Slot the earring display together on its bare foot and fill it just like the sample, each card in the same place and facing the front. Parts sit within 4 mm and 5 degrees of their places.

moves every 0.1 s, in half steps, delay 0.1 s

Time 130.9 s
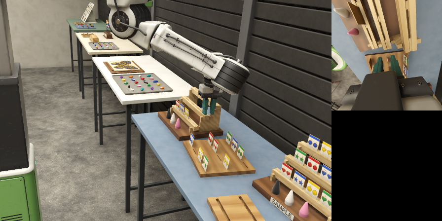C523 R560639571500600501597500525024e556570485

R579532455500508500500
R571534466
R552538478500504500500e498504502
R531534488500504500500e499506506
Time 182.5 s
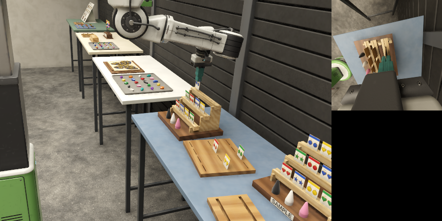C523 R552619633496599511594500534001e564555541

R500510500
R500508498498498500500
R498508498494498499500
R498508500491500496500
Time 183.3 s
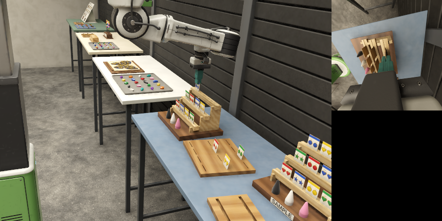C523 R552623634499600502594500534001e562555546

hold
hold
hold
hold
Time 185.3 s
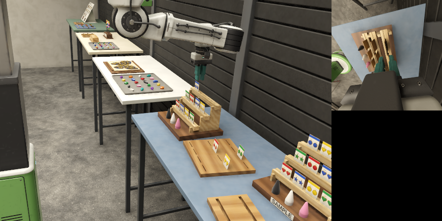C523 R553616623500600500595500532024e565551538

R514508393500504502500e516504395
R514514393500504502500e508508391
R515520391500504500500e501512390
R515522391500504500500e494508394
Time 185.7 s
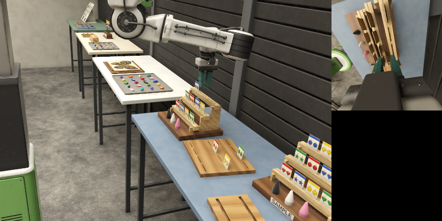C523 R556618603500600501595500530024e567552520

R516524393
R516526393498504500500
R514528393
R514528395500504500500
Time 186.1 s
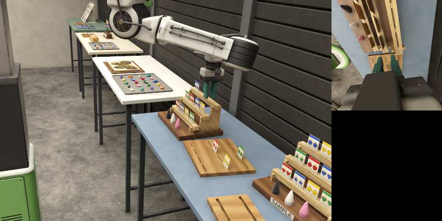C523 R560624579500600500596500527024e565554496

R514530395e462500400
R514532395500502502500
R516532395500502500500
R516534397500504500500
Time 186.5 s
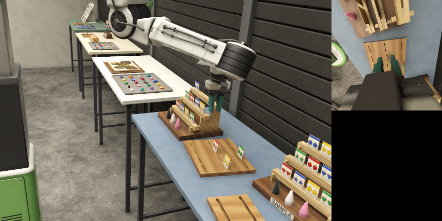C523 R563631553500600501597500525024e553555469

R514534397498504500500
R514536397498504500500e444492427
R516538397500504500500
R515538399500504500500
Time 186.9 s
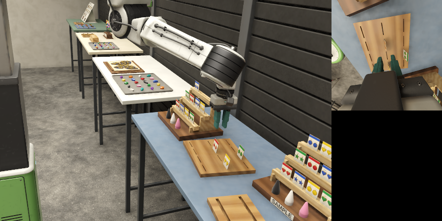C523 R566639531499600501598500522024e540554453

R515540401500504500500
R512540413500504500500
R510538431
R506530454498502500500
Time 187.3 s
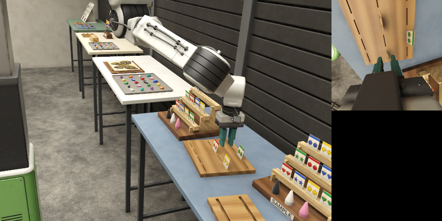C523 R569647514499600501598500520024e531555445

R503522478
R502514492
hold
hold
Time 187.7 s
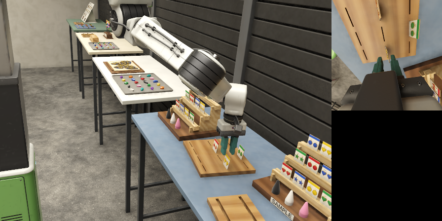C523 R569651509499600500598501519024e528557443

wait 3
R500506500
R498514502
R498522502
R500524502500502500500
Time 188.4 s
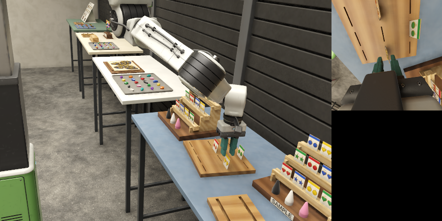C523 R569653509500600500598500519024e528558443

R500520502
R500512500
hold
hold
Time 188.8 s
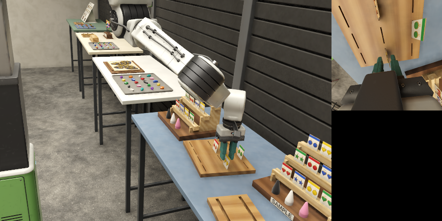C523 R569657509499600500598501518024e528561444

R500500500500500500476
hold
hold
hold
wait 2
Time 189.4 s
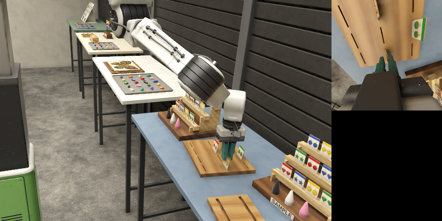C523 R569657509499600500598501518009e528561444

hold
hold
R500496500
R500486500
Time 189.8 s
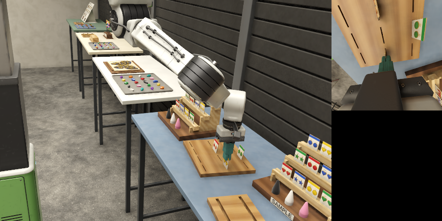C523 R569657509499600500598501518001e528561444

R500470502
R498444512e508460493
R497422524502498500500e513452497
R494416546502496500500e525454507
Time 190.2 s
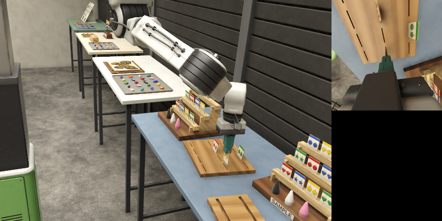C523 R569648511500600500598500518001e529556443

R492420568504496501500e537462520
R491428584504496501500
R489438592504496501500
R487446600504496501500
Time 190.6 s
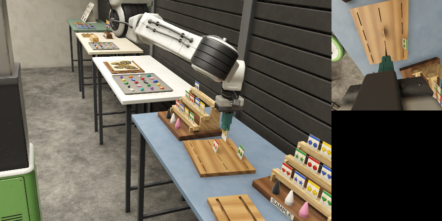C523 R567632526499600503598500522001e536548447

R489452602502496500500
R488460604502496502500
R488464606504496503500e561496580
R488468608504496501500e556496581
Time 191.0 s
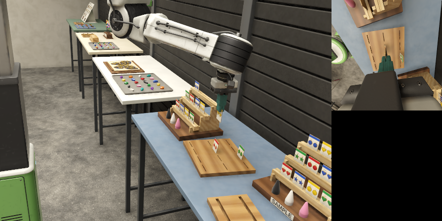C523 R565622549498600504597501524001e549547461

R488472608504496501500e552498591
R487476610504496501500
R487478610
R487482610504496501500
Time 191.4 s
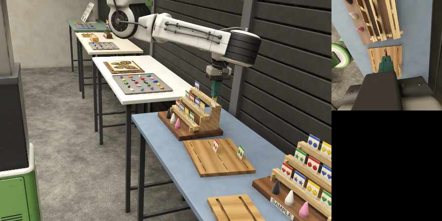C523 R562616572498600507596501527001e560546480

R487484610e529500604
R487488612504496501500e523498605
R487492612504496501500e515502601
R487498610504496501500e508510600
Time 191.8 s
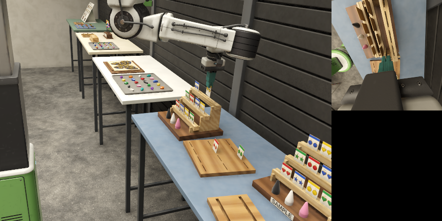C523 R559613596497600509595501530001e567547503

R488506604504494501500e502508598
R490514586504494501500
R493520564504496499500
R497520536
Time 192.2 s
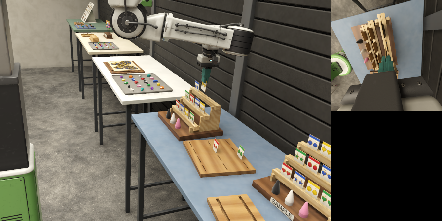C523 R557615617495599511594501533001e568549524

R499518514502500500500
R500510502
hold
hold
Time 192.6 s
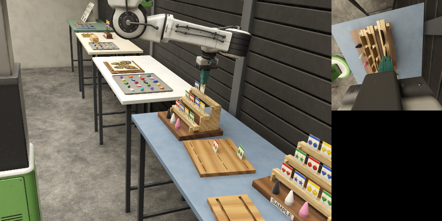C523 R557619620495599512594501534001e567552528

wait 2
R500502500
R500506498500498498500
R500508498
R500510498
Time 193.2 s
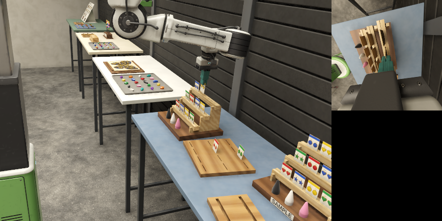C523 R557619620496599512594500534001e567552528

R500510498
R500508498498500500500
R500508498494500499500
R498508502491500496500
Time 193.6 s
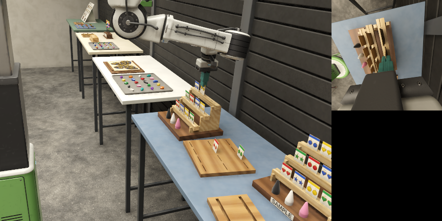C523 R557621619496599511594500534001e567553528

R499506504489500496500
R499506506489500496500
R497508505491500496500
R497506504493500496500
